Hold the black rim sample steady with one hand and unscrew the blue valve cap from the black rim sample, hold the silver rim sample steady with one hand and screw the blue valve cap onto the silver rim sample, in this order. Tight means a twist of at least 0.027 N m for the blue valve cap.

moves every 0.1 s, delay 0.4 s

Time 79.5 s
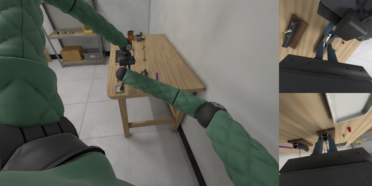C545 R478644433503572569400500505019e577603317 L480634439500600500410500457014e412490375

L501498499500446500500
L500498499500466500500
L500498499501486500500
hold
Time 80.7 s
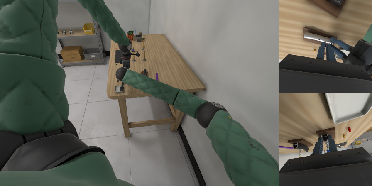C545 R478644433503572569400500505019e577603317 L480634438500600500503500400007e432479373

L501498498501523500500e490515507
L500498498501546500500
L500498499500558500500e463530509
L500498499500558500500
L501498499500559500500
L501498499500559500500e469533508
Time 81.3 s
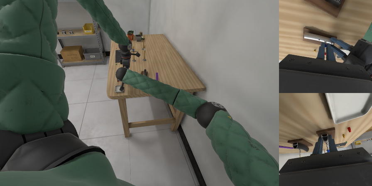C545 R478644433503572569400500505019e577603317 L480634438500600500482500402007e426481373

L501498499500559500500
L501498499501559500500e477530507
L501498499501558499500
L501498499500558500500
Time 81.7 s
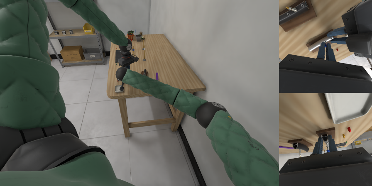C545 R478644433503572569400500505019e577603317 L480634438500600500421500438007e415488374

L501498499500558500500e486526505
L501498499500559500500
L501498499500558500500
L501498499500559500500
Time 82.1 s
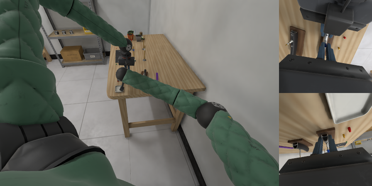C545 R478644433503572569400500505019e577603317 L480634438500600500401500517007e403498375

L501498499500559499500
L501498499500559499500
L501498499500559500500
L502498498500558500500
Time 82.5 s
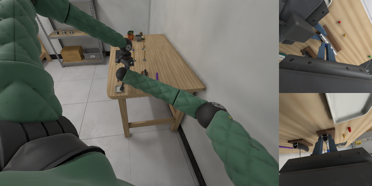C545 R478644433503572569400500505019e577603317 L480634438499600500446500584007e396506375

L502498498500559500500
L501498498500559499500
L501498498500558499500
L501498498500558500500
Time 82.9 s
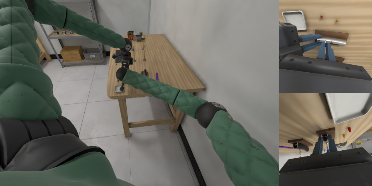C545 R478644433503572569400500505019e578603317 L480634438499600500536500593007e390514375

L501498498500558500500
L501498498500558500500
L500498498500558499500
L500498498500556499500
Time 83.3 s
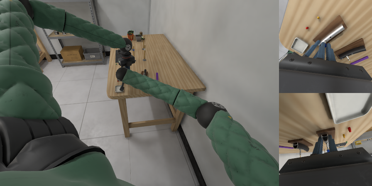C545 R478644433503572569400500505019e578603317 L480634438500600500593500536007e388518375

L500498498500535500500
L500498498500515500507
hold
R500500499
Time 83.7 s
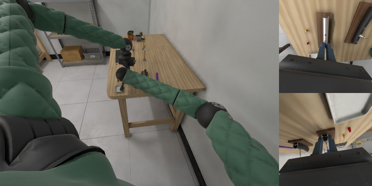C545 R478644433503572569400500505019e577603317 L480634438500600500590500455007e386521375

hold
L500498499500496500500
L500498499500476500500
L500498499500455500500
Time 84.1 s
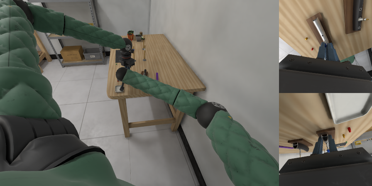C545 R478644433503572569400500505019e577603317 L480634438500600500577500437014e385522375

L500498499500443500500
L501498498500441500500
L501498498500441500500
L500497499500441500500
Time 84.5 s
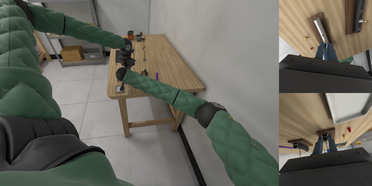C545 R478644433503572569400500505019e577603317 L480634438500600500584500446014e386521375

L499498499500442500500
L500498499500442500500
L500498498500442500500
L500498498500442501500
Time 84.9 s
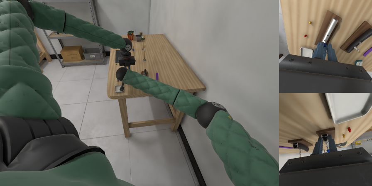C545 R478644433503572569400500505019e577603317 L480634438500600500594500535014e388516375

L500498498500442500500
L501497499500442500500
L500498499500442500500
L500498498500440500500
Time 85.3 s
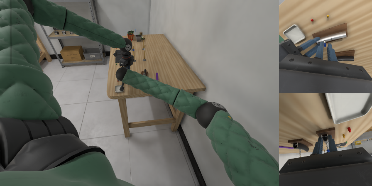C545 R478644433503572569400500505019e577603317 L480634439500600500546500589014e391513375

L500498498500441500500
L500498499500441500500
L500498499500441500500
L500498498500442500500e524487505
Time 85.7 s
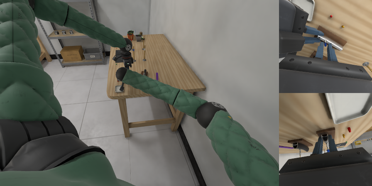C545 R478644433503572569400500505019e577603317 L480634439500600500466500594014e395508375

L500498498500441500500
L501497499500441500500e529485505
L500498499500441500500
L500498499500441500500e532485504
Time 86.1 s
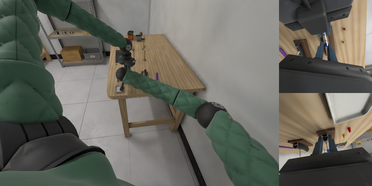C545 R478644433503572569400500505019e577603317 L480634439500600500404500528014e403499375

L500498498500442500500
L501497498501442500500
L500498498501442500500e538487504
L500498499500446500500
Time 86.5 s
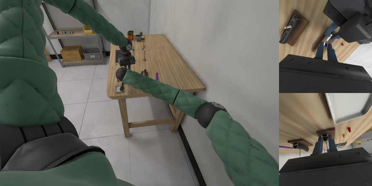C545 R478644433503572569400500505019e577603317 L480634439500600500410500456014e411492375

L500498499500464500500
hold
hold
L500498498500500500495
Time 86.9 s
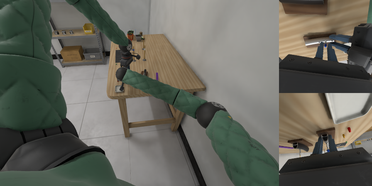C545 R478644433503572569400500505019e577603317 L480634438500600500472500404014e424483374

hold
L501498499500500500495
L500498499500501500497
hold
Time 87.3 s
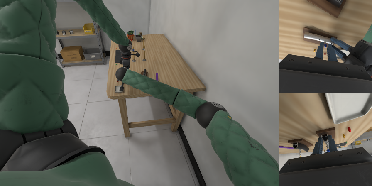C545 R478644433503572569400500505019e577603317 L479634439500600500503500400014e430480374

hold
hold
hold
L500498499500523500500e489516507
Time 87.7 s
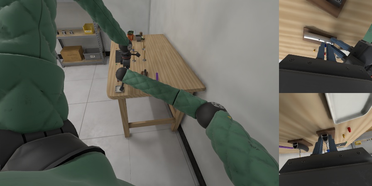C545 R478644433503572569400500505019e577603317 L480634438500600500503500400007e430480374

L500498499500546500500
L500498499501558500500
L500498499501558500500e465532508
L501498499500559500500
L501498499500559500500e472532508
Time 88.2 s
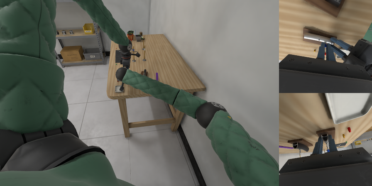C545 R478644433503572569400500505019e576603317 L479634438500600499482499402007e424483374

L501498499500558500500
L501498499500559500500
L501498499500559500500e480529505
L501498499500559499500
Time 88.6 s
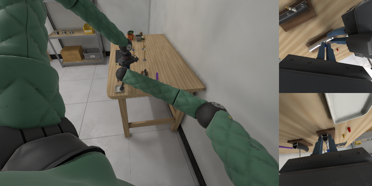C545 R478644433503572569400500505019e577603317 L480634438500600499415499447007e410492375

L501498499500558499500
L501498499500559499500
L501498499501558500500e493520505
L501498499501559500500
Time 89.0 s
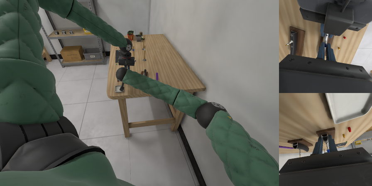C545 R478644433503572569400500505019e577603317 L480634438499600500404499527007e400501375

L502498499500559500500
L502498498500559500500
L501498498500558500500
L501498498500559499500
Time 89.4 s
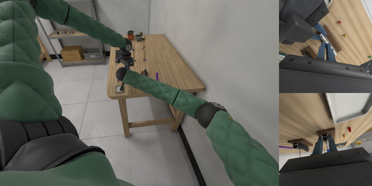C545 R478644433503572569400500505019e578603317 L480634438499600500455500589007e394508375

L501498498500559499500
L501498498500558500500
L501498498500559500500
L501498499500560500500
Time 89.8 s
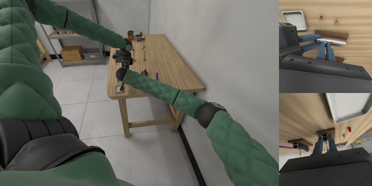C545 R478644433503572569400500505019e577603317 L480634438499600500526500597007e391513375

L500498499500559500500
L500498499501559500500
L500498499500559500500
L500499498500556500500
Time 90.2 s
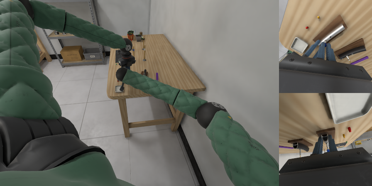C545 R478644433503572569400500505019e577603317 L480634438500600500593500536007e388519375

L501499498500537500500
hold
hold
hold
